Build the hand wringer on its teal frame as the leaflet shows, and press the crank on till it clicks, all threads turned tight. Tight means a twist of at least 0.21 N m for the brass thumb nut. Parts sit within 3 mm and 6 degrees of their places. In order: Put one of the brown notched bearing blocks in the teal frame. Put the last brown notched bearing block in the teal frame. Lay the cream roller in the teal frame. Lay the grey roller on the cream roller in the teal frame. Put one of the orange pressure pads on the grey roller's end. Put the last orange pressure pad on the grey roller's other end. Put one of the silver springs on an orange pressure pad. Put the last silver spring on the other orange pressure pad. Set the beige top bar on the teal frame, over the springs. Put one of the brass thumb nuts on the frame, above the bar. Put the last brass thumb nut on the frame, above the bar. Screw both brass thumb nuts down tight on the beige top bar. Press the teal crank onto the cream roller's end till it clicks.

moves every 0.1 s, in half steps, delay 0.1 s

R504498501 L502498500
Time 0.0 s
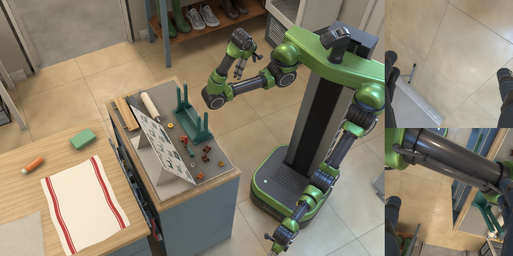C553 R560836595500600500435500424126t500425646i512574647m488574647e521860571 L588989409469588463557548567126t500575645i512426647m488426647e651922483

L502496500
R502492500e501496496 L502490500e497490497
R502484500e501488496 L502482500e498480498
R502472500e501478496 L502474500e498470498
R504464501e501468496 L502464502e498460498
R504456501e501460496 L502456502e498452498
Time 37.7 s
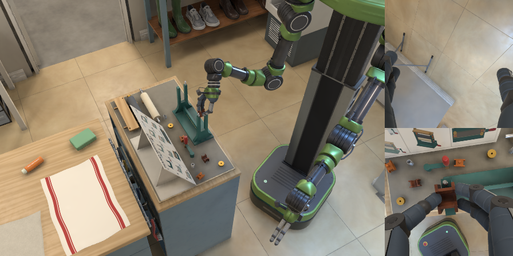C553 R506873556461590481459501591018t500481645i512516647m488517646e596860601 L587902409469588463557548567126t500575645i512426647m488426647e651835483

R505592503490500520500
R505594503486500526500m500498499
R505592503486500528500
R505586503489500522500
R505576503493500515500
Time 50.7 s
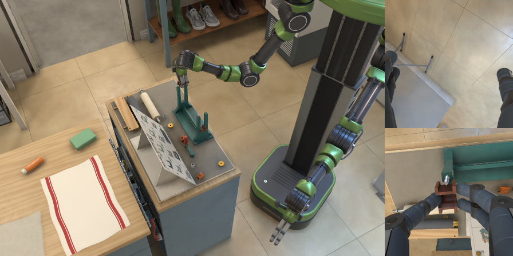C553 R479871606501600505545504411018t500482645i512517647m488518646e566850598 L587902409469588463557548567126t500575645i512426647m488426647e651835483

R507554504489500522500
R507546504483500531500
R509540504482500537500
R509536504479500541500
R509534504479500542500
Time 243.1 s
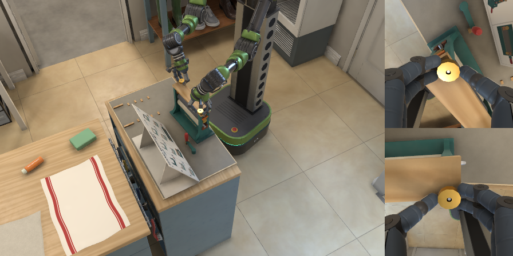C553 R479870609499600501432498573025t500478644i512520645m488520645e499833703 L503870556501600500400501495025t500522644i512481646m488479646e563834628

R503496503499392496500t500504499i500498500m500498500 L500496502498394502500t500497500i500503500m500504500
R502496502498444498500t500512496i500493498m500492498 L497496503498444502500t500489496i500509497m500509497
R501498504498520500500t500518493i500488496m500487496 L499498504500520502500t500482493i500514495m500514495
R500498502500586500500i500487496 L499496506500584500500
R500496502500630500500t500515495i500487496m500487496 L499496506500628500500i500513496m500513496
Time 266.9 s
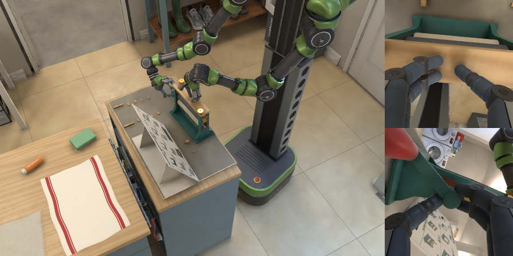C553 R465904619573503432532410531012t500486644i512515646m488515646e508849659 L494871579500600499444500583015t500516645i512484647m488484647e583849572

Rt500521491i500479490
hold
hold
R508498493t500532482i500472485m500472486
R511498486t500536478i500470483m500470484 Lt500507502
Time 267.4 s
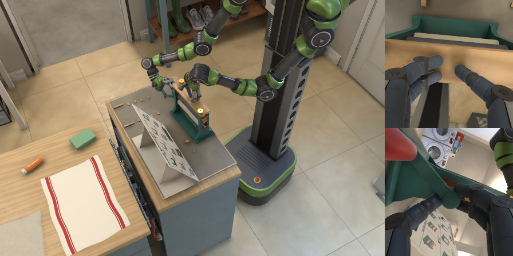C553 R466904618573503432532410531012t500485645i512515645m488514646e509850658 L494871579500600500443500583015t500516645i512484647m488484647e583849572

R516498481t500536477i500469482m500469483
R517500477
R517500477
R518500475
R520500476
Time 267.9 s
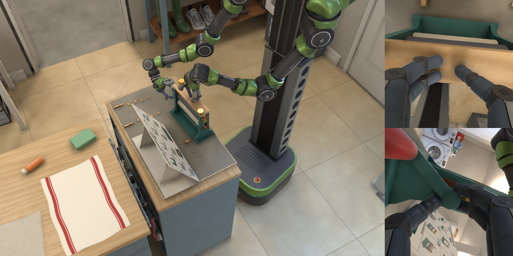C553 R468904615573503432532410531011t500486644i512514645m488514645e511851657 L493871580500600499444501583015t500516645i512484647m488484647e583849572

R522500474t500537475i500471485m500470484
Lt500508503
Li500503500
Li500504500
hold
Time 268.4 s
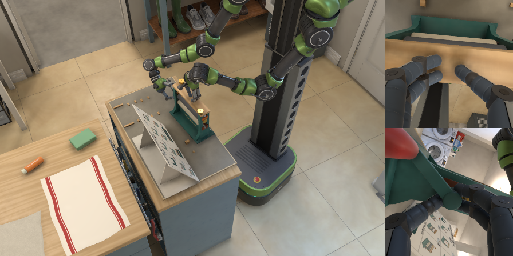C553 R468905615572503431532411531010t500487643i512515645m488515645e513852657 L493871580500600499444501583016t500516645i512482647m488485647e583849572

hold
R516498485 Li500503500m500500501
R513498488 Lt500509503
R509496496
R504496501 Lm500499501
R501496506 Li500500499
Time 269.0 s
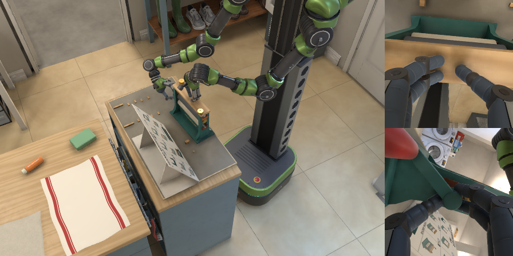C553 R468905615573502431532410531010t500487643i512515645m488515645e513852657 L493871580500600500443500582014t500517646i512486647m488486647e583849571

R498498510 L505516497i500498500m500497501
R496498511 Lt500506502m500496500
R494498511
Lt500504502m500496500
Li500499500
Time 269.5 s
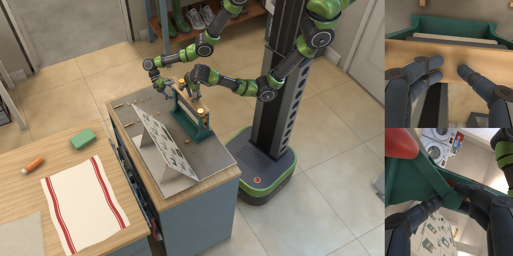C553 R468905616573502432532410531011t500487643i512515646m488515645e511851657 L494870579499600501443499582018t500520646i512485646m488485647e583849571

R497496505 Lt500504502
Lt500504502
Lt500504502
Lt500503502m500499501
R497498505 Lt500506502i500498500m500497501
R500498502
R500498498
R503496497
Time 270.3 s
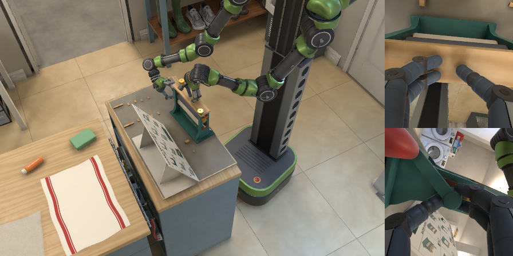C553 R468905616573502431532410531011t500487643i512515646m488515645e511851657 L493871580499600501444499583018t500518646i512483646m488483647e583849571

R503498495t500519490i500484493m500483493 Lt500507501
Rt500499500i500499500m500499500
R503498497t500499500i500501500m500501500 Lm500497501
Rt500498500i500503500m500503500
Rt500498500i500504500m500504500 Lt500507502
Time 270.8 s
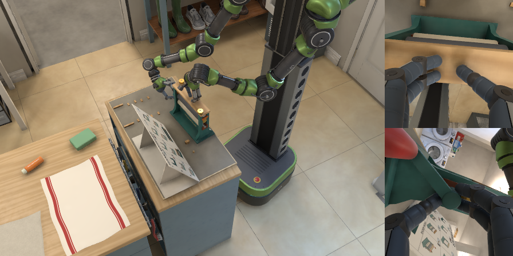C553 R468904616573502432532410531015t500484644i512517646m488516646e511851657 L493871580500600500444500583019t500518645i512483646m488482646e583849571

Rt500492500i500508500m500509500 L504514499i500499501
Rt500490501i500509500m500508501 Lt500508503
Ri500506500 Li500498501
Rt500496501i500502500
Lm500496502
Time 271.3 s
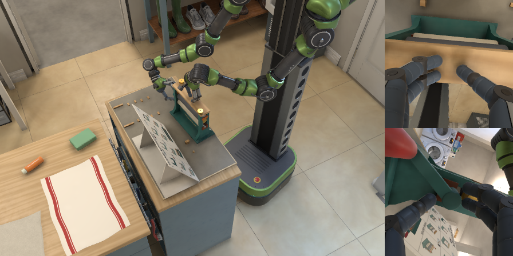C553 R468904615573503432532410531035t500474645i512526646m488525647e512851657 L493871580500600500444500583019t500519645i512483646m488482646e583849572

R496498509t500499501m500501500 L504508499
R484498527 L504496501i500497501
R466498552 L502478500500500500500
R450498573 L501456504i500499500m500496501
R454498572 L501432504502500502500t500508500i500493500m500492500
R471496547 L503416505t500511498i500485500m500486499
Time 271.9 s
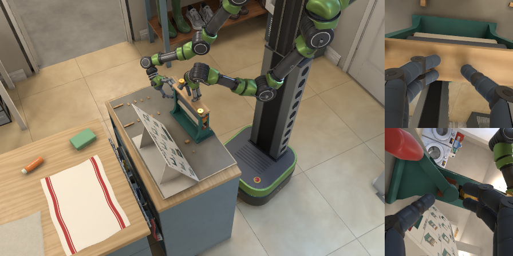C553 R463905622573502431532410531036t500473646i512526646m488526647e505848660 L493868580500600500444500583029t500526648i512481647m488479648e582849571

L504414501t500512498i500482500m500485499
L504420499m500489499
L505440497
R504498501 L504464499
hold
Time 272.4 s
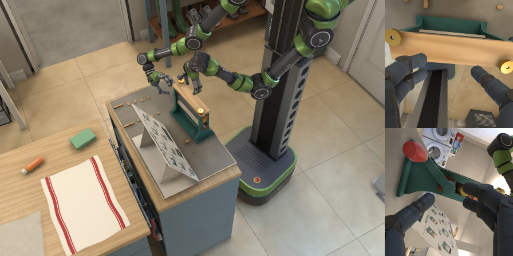C553 R459904628573502432532410531036t500473646i512526646m488526647e499843663 L493852580499600501443499582059t500539646i512463647m488463647e576845571

L502494500
hold
hold
hold
hold
L504500499
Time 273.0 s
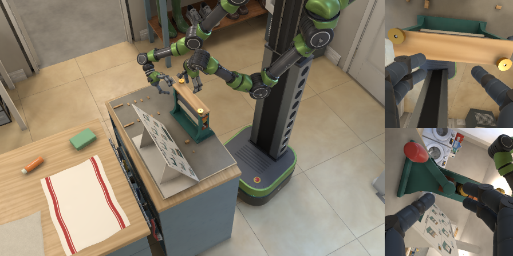C553 R459905628573503432532410531036t500473646i512526646m488526647e498843663 L493850580499600501443499582060t500539646i512462647m488462647e575844571

R505498497 L507500497
hold
hold
hold
hold
hold
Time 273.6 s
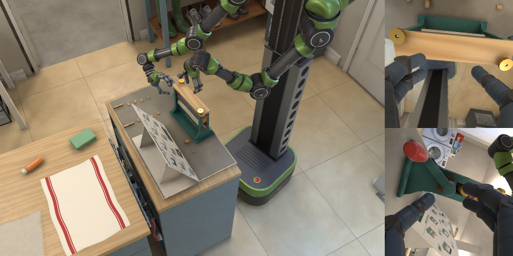C553 R459905628573503432532410531036t500473646i512526646m488526647e499843663 L494851580499600501443499582060t500539646i512462647m488462647e575844571

hold
hold
hold
hold
hold
